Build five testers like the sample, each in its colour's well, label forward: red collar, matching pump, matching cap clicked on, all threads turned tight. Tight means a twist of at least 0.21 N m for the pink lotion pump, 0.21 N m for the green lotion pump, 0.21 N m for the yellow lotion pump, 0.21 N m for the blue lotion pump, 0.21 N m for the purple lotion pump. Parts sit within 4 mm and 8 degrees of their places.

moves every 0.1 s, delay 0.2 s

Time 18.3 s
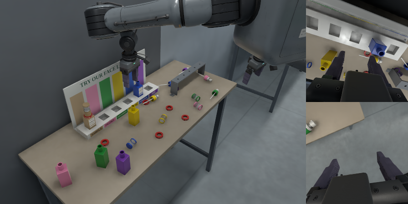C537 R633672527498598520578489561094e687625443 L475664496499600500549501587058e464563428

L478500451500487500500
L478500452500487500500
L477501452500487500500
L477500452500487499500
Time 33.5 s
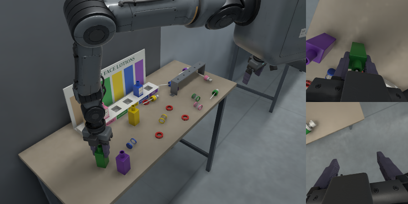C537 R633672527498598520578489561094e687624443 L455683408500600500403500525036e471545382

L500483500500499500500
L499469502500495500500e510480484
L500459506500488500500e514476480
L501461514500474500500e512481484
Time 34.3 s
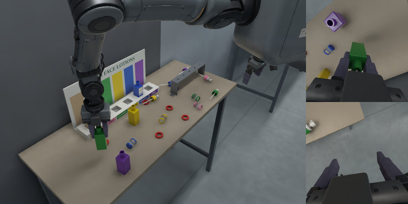C537 R633672527498598520578489561094e687625443 L455662416500600500405500469036e477535374

L501493528500451500500
L502495528500451500500
L502497528500452500500
L501499529500452500500
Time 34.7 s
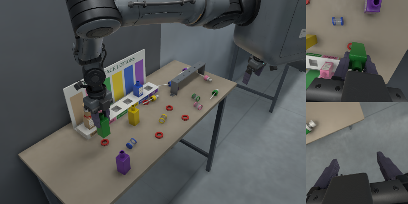C537 R633672527498598520578489561094e687625443 L456658428500600500450500413036e474539377

L501500529500451500500
L501500528500452501500
L501500528500452501500
L501500529501451500500
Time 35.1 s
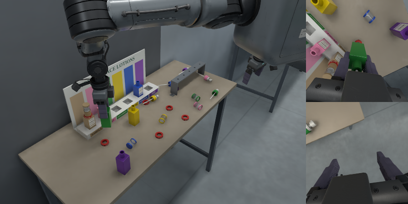C537 R633672527498598520578489561094e687625443 L456658441500600500521500402036e471545383

L501500529501451500500
L501499528500452500500
L502499528500452500500
L501500529500451500500
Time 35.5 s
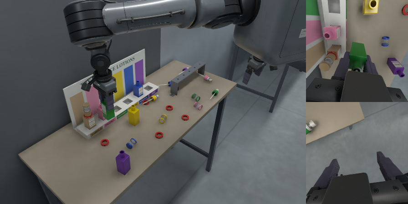C537 R633672527498598520578489561094e687625443 L457658453500600500581500441036e467551391

L501500528500452500500
L501500528500452501500e495510523
L502500528501451501500e496509523
L502499531501452500500e497511524
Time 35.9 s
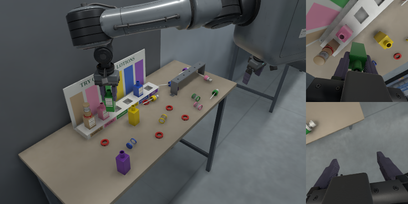C537 R633672527498598520578489561094e687625443 L457658466499600500599501511036e465557401

L501502533501454500500e497512530
L501511536500463500500e499516534
L502521535500475500500e501519537
L502530522500487500500e503518526
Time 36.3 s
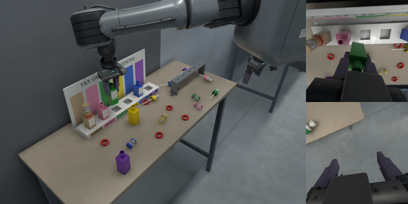C537 R633672527498598520578489561094e687625443 L458660481499600500572501570036e464562414

L500531509
L500524500
L500515499
hold
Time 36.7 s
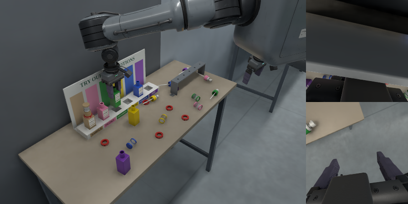C537 R633672527498598520578489561094e687625443 L459672486499600500563501577036e465569422

L500501500
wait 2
L500501500
L500503500500500501500
L500505500
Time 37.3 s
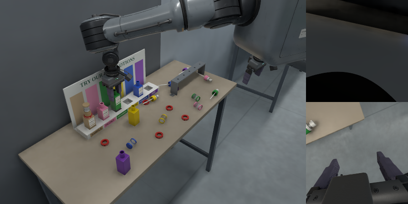C537 R633672527498598520578489561094e687625443 L459674487499600500563501577036e465570423

L500507500
L500509500
L500511500
L500510500
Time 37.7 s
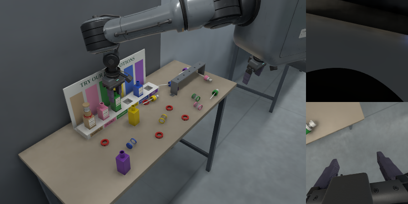C537 R633672527498598520578489561094e687625443 L459677486498600500563501577036e466571423

L500508500
L500505500
L500502500
hold
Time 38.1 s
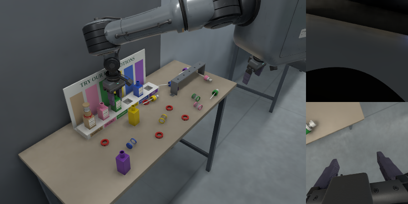C537 R633672527498598520578489561094e687625443 L459681486498600500563501577036e467573424

L500500500
hold
hold
L500500500500500500517
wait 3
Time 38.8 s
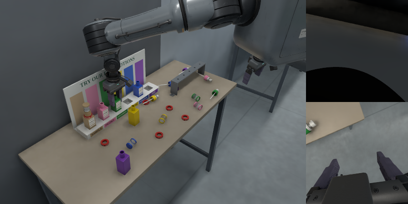C537 R633672527498598520578489561094e687625443 L459682486498600500563501577036e467573424

hold
hold
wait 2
L500494500
L501487499500500500505
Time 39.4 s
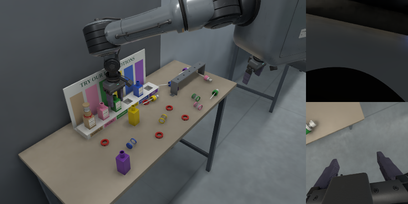C537 R633672527498598520578489561094e687625443 L459682486498600500563501577053e467573424

L505477496500499500500
L511470491
L521475483500498499500
L530484476500497499500
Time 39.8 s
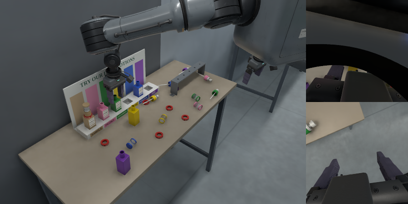C537 R633672527498598520578489561094e687625443 L461672485498600500563501578055e465569420

L534492473500497499500
L533496474500498499500
L528500477500498499500
L523504483
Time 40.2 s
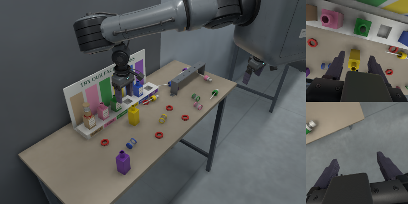C537 R633672527498598520578489561094e687625443 L475667473499600500560500580058e465564409

L513507490
L505508496
L501505499
L500502500
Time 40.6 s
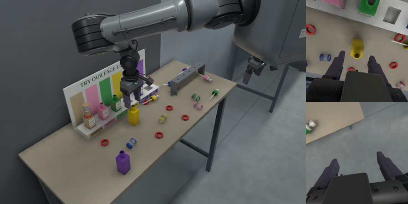C537 R633672527498598520578489561094e687625443 L481670468500600500559500581058e465564406

hold
hold
L500505500
L500511500500499500500
L500517500500498500500
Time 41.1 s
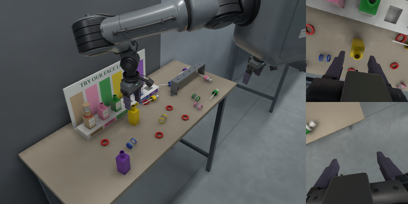C537 R633672527498598520578489561094e687625443 L481671468500600500559500581058e465565407

L500521500e500505508
L501521500500499500500e500505508
L500517501500499500470e501507506
L500512500e501506503
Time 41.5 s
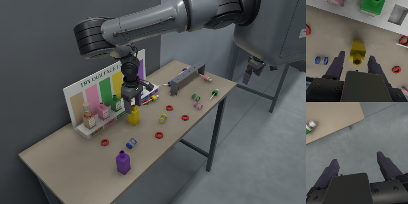C537 R633672527498598520578489561094e687625443 L481679468500600500557500582058e465568410

L500507500e501504501
L500503500
L500501500
hold
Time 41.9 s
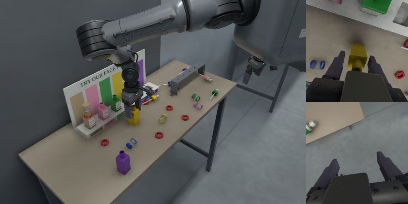C537 R633672527498598520578489561094e687624443 L482683468500600500557500583056e466570411

L500500500500500500486
hold
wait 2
L500493500
L499485502500502500500
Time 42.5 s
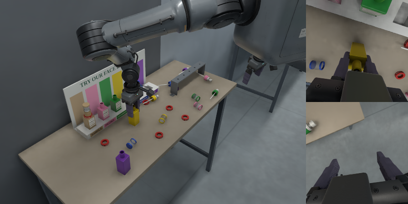C537 R633672527498598520578489561094e687624443 L481683468500600500557500582037e466570411

L496478511500509500500
L493476520500518500500
L492481527500531500500
L491487528500542500500
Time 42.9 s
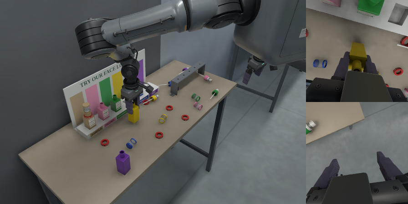C537 R633672527498598520578489561094e687624443 L480676471500600500564500577037e465567411

L492490528500547500500
L491490528500547500500
L491490529500548500500e500498524
L491490529500548501500e500496525
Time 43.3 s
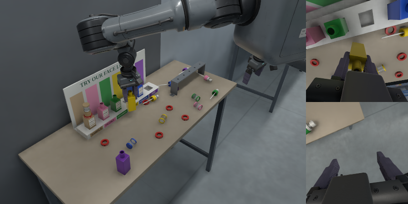C537 R633672527498598520578489561094e687624443 L477671484500600500597500524037e465568420

L491492529501547501500e501497524
L491495527500543500500
L493507522500530500500
L495518515500515500500
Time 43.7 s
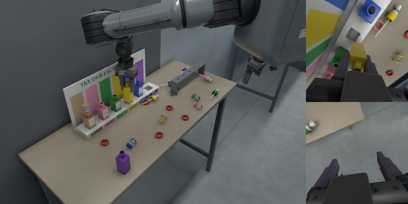C537 R633672527498598520578489561094e687625443 L473667496500600501589500454037e466567431

L498519506
L500514501501501501500
L500507500
hold
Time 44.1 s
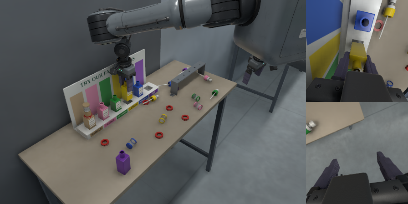C537 R633672527498598520578489561094e687625443 L471673502500600500577500437037e468571436

hold
hold
hold
hold
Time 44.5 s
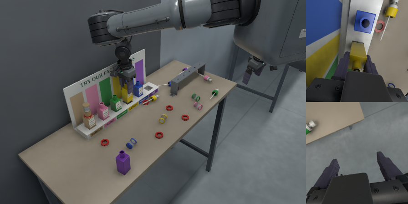C537 R633672527498598520578489561094e687625443 L471674502500600501577501436037e468571436

L499501500500500499500
L499503500
L500505500
L501507500
L501510499
L500511499
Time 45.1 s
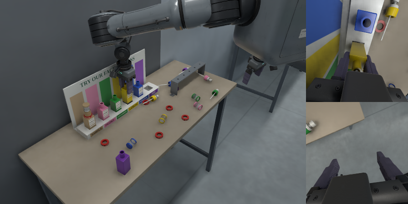C537 R633672527498598520578489561094e687625443 L471676502501600501577500437037e468572437

L500510500
L500508501
L500505501
L500502500
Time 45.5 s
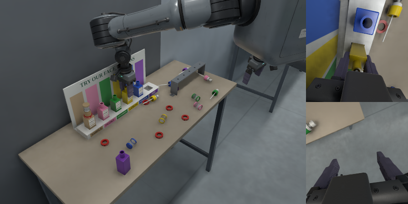C537 R633672527498598520578489561094e687625443 L471680502501600501577500436037e469574438

hold
hold
L500500500
hold
L500500500500500500516
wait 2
